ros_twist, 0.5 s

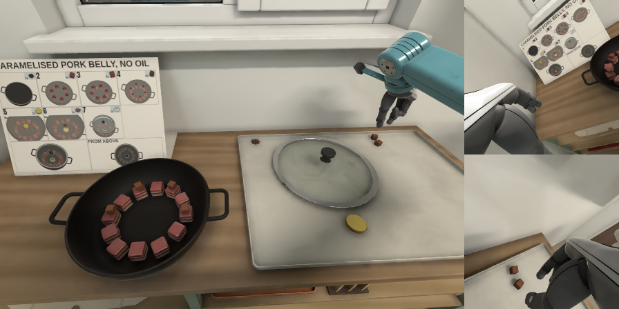R 495 -663 103, 0 1 -100, -4 -100 -1, 14, tips 15 27 124, 15 68 125, 6 43 74. L 410 330 264, 0 0 -100, -100 0 0, 96, tips 15 12 123, 21 -106 124, 4 -106 125. Base. Head -26 42. Camera 218 -36 437, 67 -32 -66, -43 -90 0

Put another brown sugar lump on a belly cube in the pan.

right_twist: {linear: {x: -0.002, y: -0.034, z: -0.031}, angular: {x: 0.01, y: 0.00, z: -0.12}}
right_gripper: {position: 0.013}
right_thumb: {thumb_x: 0.000, thumb_y: 0.000, thumb_z: 0.000}
right_index: {index_x: 0.000, index_y: 0.000, index_z: 0.000}
right_middle: {middle_x: 0.000, middle_y: 0.000, middle_z: 0.000}
left_twist: {linear: {x: 0.000, y: 0.000, z: 0.000}, angular: {x: 0.00, y: 0.00, z: 0.00}}
left_gripper: {position: 0.096}
left_thumb: {thumb_x: 0.000, thumb_y: 0.000, thumb_z: 0.000}
left_index: {index_x: 0.000, index_y: 0.000, index_z: 0.000}
left_middle: {middle_x: 0.000, middle_y: 0.000, middle_z: 0.000}
cmd_vel: {linear: {x: 0.000, y: 0.000}, angular: {z: 0.000}}
head: {pan: 0.00, tilt: 0.00}
